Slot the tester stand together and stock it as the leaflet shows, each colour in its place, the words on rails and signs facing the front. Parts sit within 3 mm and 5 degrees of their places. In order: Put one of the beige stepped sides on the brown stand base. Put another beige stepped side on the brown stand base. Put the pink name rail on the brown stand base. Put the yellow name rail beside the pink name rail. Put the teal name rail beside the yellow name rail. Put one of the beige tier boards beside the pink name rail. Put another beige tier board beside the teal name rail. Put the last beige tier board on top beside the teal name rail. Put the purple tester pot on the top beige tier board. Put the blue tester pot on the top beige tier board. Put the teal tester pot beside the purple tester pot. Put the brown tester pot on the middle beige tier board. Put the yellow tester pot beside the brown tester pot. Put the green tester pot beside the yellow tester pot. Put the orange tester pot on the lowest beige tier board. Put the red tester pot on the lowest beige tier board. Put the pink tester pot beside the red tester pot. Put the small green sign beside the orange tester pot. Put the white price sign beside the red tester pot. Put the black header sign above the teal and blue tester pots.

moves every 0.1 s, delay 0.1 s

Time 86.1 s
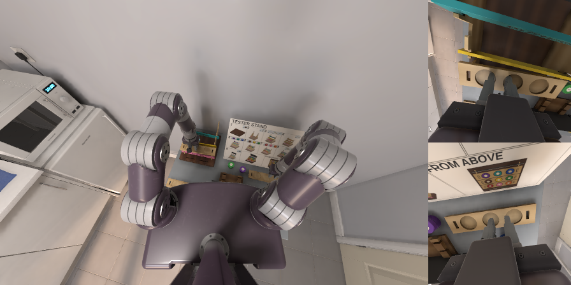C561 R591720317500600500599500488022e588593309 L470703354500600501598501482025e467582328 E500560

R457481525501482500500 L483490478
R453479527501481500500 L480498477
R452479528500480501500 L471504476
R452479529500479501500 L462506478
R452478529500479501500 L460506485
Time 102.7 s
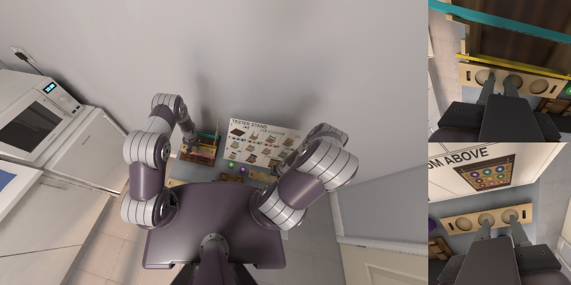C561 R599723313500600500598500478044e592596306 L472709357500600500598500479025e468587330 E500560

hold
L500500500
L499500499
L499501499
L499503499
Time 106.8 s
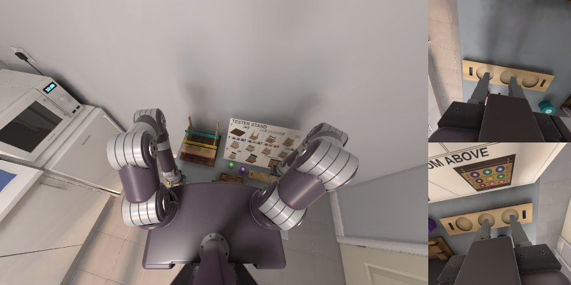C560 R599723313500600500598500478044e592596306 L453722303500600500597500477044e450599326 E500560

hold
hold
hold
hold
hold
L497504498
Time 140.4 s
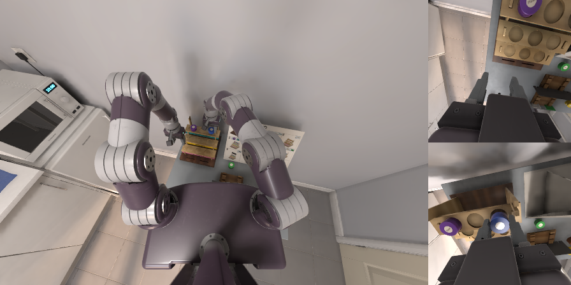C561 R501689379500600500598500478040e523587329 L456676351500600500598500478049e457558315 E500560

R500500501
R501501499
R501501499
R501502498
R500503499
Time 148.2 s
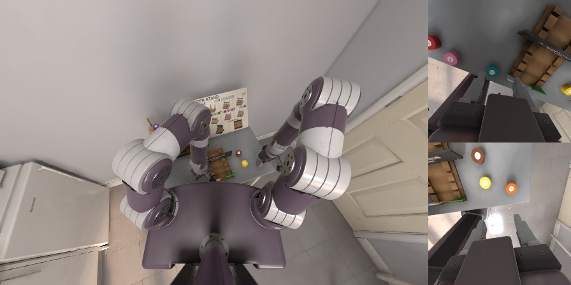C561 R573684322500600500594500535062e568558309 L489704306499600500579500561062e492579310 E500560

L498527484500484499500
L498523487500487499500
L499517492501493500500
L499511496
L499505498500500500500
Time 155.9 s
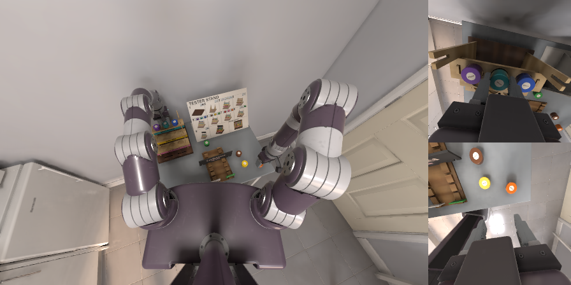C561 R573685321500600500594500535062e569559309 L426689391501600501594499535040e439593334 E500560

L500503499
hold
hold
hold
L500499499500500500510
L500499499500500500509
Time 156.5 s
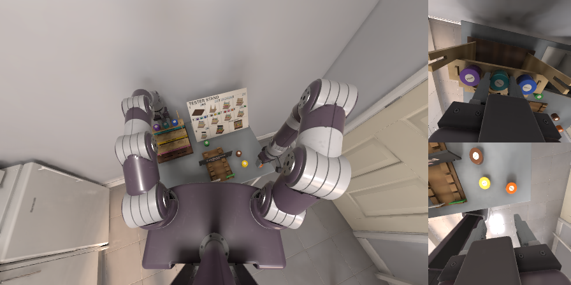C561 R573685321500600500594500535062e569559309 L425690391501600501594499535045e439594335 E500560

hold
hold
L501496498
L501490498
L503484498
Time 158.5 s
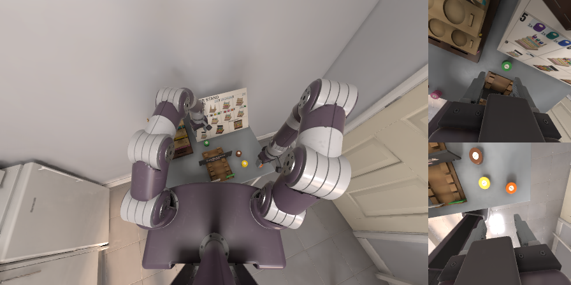C561 R573685321500600500594500535062e569559309 L492692374500600500581500559062e476582329 E500560

L553509485500494500500
L553509485500494499500
L552509485500494499500
L552509486500494499500
L552509485500494499500
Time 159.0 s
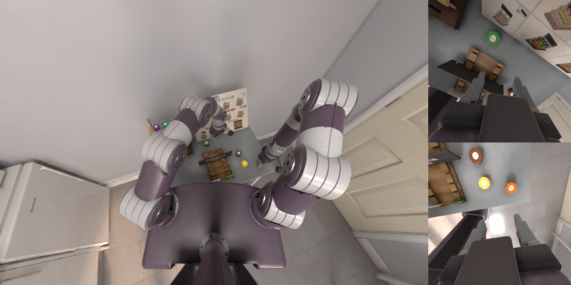C561 R573685321500600500594500535062e568559309 L517696367499600500574501567062e494589325 E500560

L553509485501494499500
Re500500499 L552510486501494499500e531520491
L551512486500494499500e529525491
L543518488500494499500e525531492
Re500501500 L532525491500495499500e517537493
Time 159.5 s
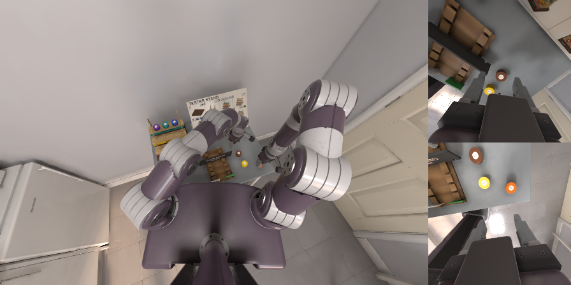C561 R573685321500600500594500535062e568559308 L543703360499600500567501575062e509600320 E500560

L519529495
L508531498
L501527499
L498519500
L499509500
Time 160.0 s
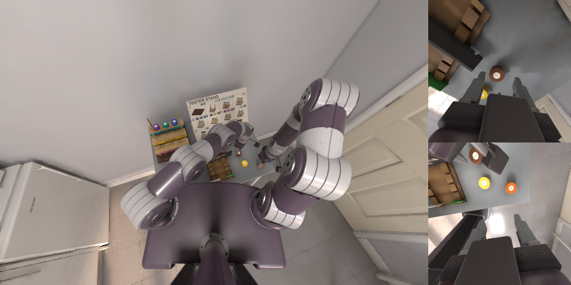C561 R573684321500600500594500535062e568558308 L548717358500600499565501576062e511616319 E500560

L499503500
hold
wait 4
L498499499
hold
hold
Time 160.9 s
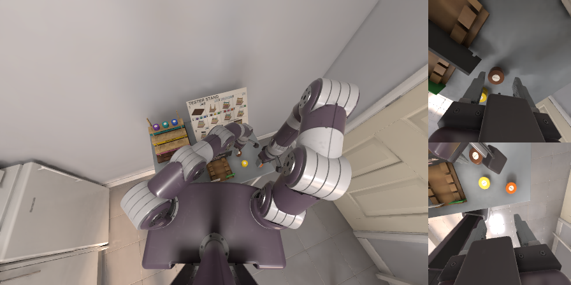C561 R573684321500600500594500535062e568558308 L548717359500600500565500576062e511617319 E500560

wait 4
L499503495
L500507491
L500512491
L500515494
L499513497
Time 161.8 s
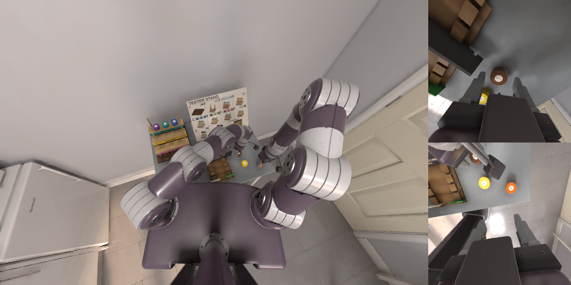C561 R573684321500600500594500535062e568558308 L548721356500600499565501576062e511620318 E500560

L500508499
L500503500
L499501499
hold
L499499499501500500474
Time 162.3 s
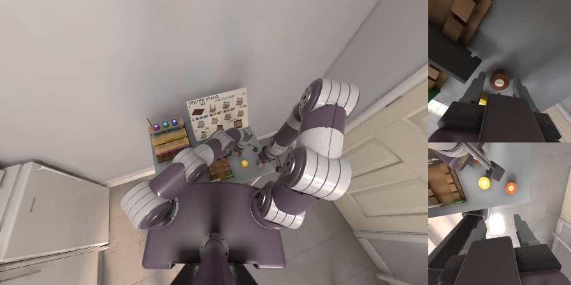C561 R573684321500600500594500535062e568558308 L548725356500600500565500576062e511623317 E500560

hold
L499499499500500500500
hold
hold
L499499499500500500494
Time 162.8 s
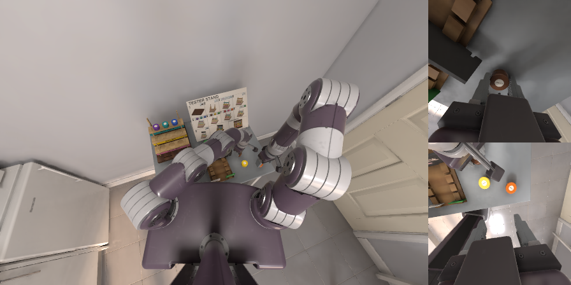C561 R573684321500600500594500535062e568558308 L549725356500600500565500576040e511623317 E500560

L499498499
L499492499
L498484499
L494471500500501500500
L490459500500503500500
L484450501500505500500
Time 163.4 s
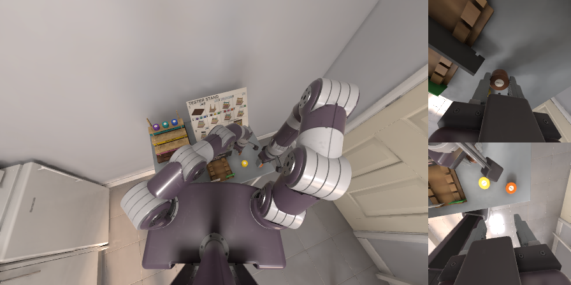C561 R572685321500600500594500535062e568558308 L546712356500600501567499574040e511610318 E500560

L478448501500505501500
L468456503499505501500
L458469504499506501500
L450483505499506501500
L445493506500506501500
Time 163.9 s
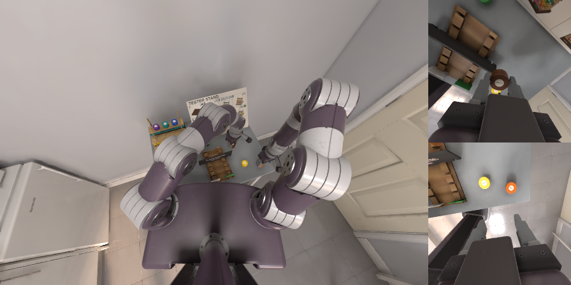C561 R573684321500600500594500535062e568558308 L526695359500600500574500567040e501586321 E500560

L442498507500506500500
L440498506500506500500
L440498506500506501500
L441498506500506501500
L441498507500506501500
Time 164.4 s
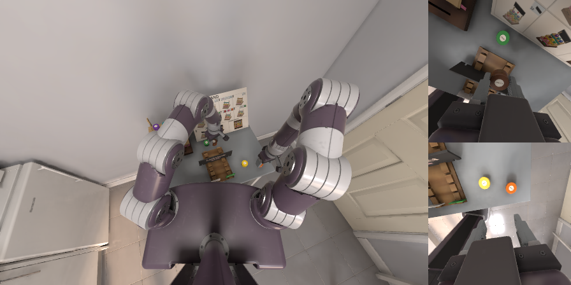C561 R573684321500600500594500535062e568558308 L497695362500600501581499559040e484580326 E500560

L441498507500506501500
L441499506500506501500
L441498507500505500500
L441498507500505500500
L441498507500506501500
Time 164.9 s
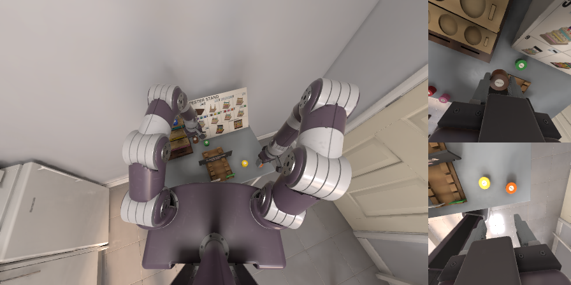C561 R573684321500600500594500535062e569558308 L467694366501600500586499550040e465577329 E500560

L441499507500506501500
L441499507500506501500
L442499506500506501500
L442499507500506501500
L442500507500506501500
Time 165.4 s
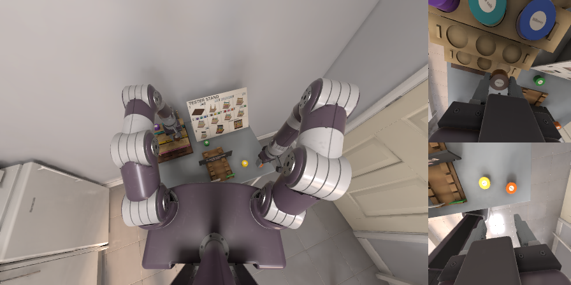C561 R573684321500600500594500535062e569558308 L440694370500600500591500542040e446580330 E500560

L444500507500506501500
L452501506501505501500
L462502504501504500500
L474502502
L485501501500501501500
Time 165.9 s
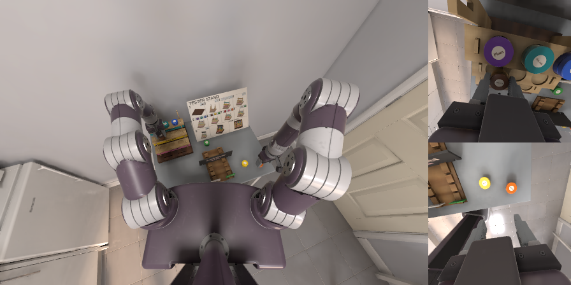C561 R573684321500600500594500535062e569558308 L417695373501600501594499534040e433585329 E500560

L493500501
hold
L500499499
hold
hold
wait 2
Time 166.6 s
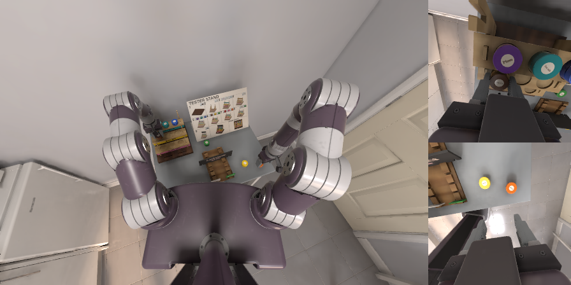C561 R573684321500600500594500535062e569558308 L416695373500600501594500534040e432586329 E500560

L501499499
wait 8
L500501500
L500503500
L500503500
L500503499
L500503499
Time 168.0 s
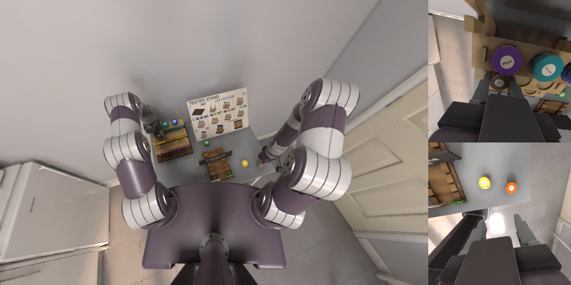C561 R573684321500600500594500535062e569558308 L416697373500600501594500534040e432587330 E500560

L501503499
L501503499
L500503499
L500502499
hold
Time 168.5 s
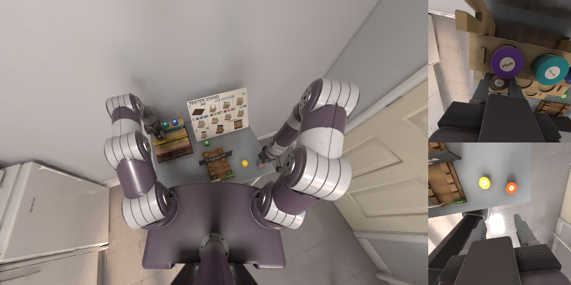C561 R573684321500600500594500535062e569558308 L416699373500600500594500534040e432589330 E500560

hold
hold
L500499499500500500510
L500499499500500500509
hold
hold
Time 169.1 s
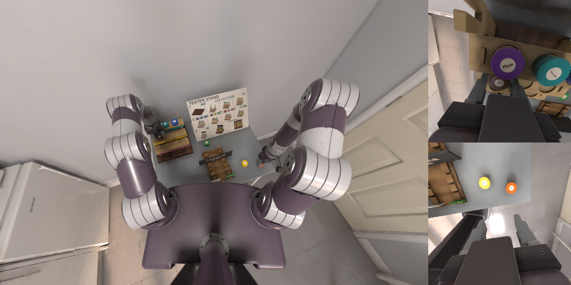C561 R573684321500600500594500535062e569558308 L416699373500600500594500534049e432589330 E500560

R499502500 L501496499
R497506502 L501490499
R493514507 L500482499
R488524513 L500474499
R484533517 L500475499
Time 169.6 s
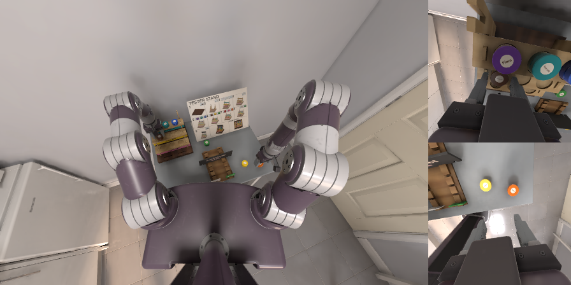C561 R569692325500600500594500535062e567564314 L416691373499600501594500534049e432584329 E500560

R481538520 L500482499
R480540522 L500491499
R480539522 L500499499
R482535519
R486529515 L500502499
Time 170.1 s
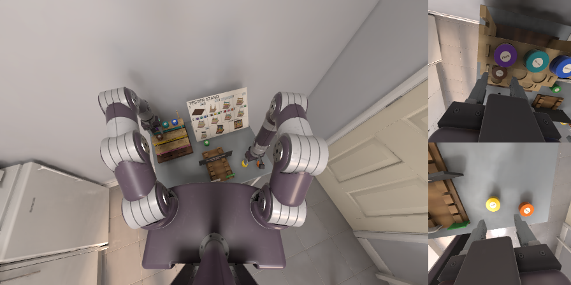C561 R559713335500600499594500535062e559584326 L416689373500600500594500534049e433581327 E500560

R491521510
R496514505 L501499498
R499508501
Re498506485
Re498503485
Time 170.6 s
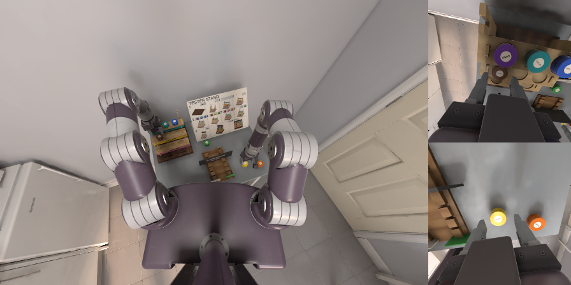C561 R558718337500600500594500535062e557591328 L416689373500600500594500534049e433581327 E500560

Re498503486
Re498503486
Re498503486
Re499503486
R501499499e499502487
Re499502487
Re499502487
Re499502487
Re499502487
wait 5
R499504498
R498509496
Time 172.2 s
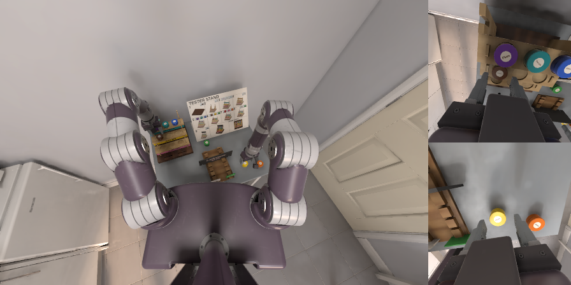C561 R557719337500600500594500535062e557592328 L416689373500600500594500534049e433581328 E500560

R498514496
R499516497
R500513499
R500508499
hold
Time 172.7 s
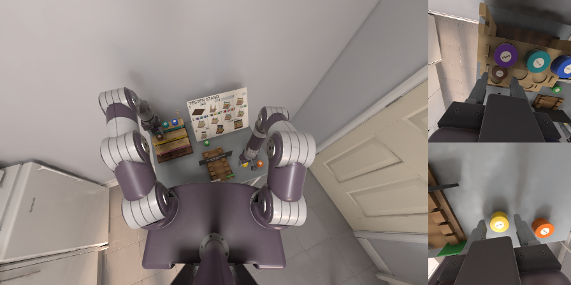C561 R557726336500600500594500535062e556599327 L416689373500600500594500534049e433581327 E500560

hold
hold
R501499499500500500474
hold
hold
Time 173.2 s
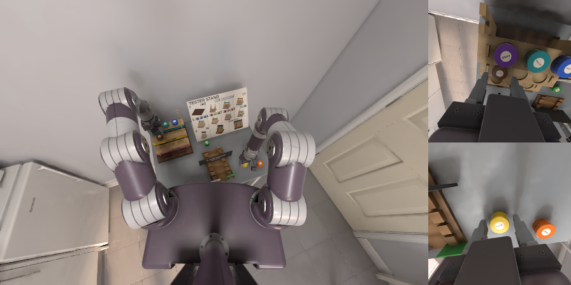C561 R557726336500600500594500535040e556599327 L416689373500600500594500534049e433581327 E500560

R500500499500500500494
L500499499500501500513
L499499495500502500500
R500499499 L499500489500504500500
R497495500 L497502478500508500500
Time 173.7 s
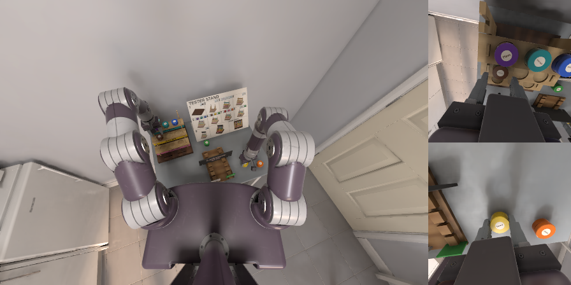C561 R557726336500600500594500535040e556599328 L415689370500600500595500530057e432580327 E500560

R492489501501501500500 L495503469500512500500
R483479502501502500500 L493504463500514500500
R473471503500503500500 L493505462500514499500
R466464504499504500500e472467495 L494506467500512499500
R463462506499505500500e471468485 L495506475500510500500
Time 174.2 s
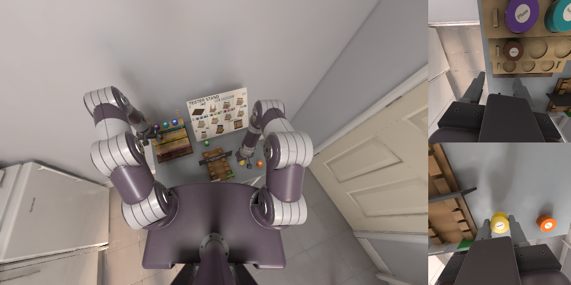C561 R545712338500600500595500530040e547588328 L412692353501600501600499507062e428575321 E500560

R462460507500505500500e472467481 L498506485e497500496
R461462506500504500500 L500506493499502500500e499505501
R458471505499504501500 L501504498e500505502
R455480507499504501500 L501501499e500502501
R450487508500505501500 Le500500501
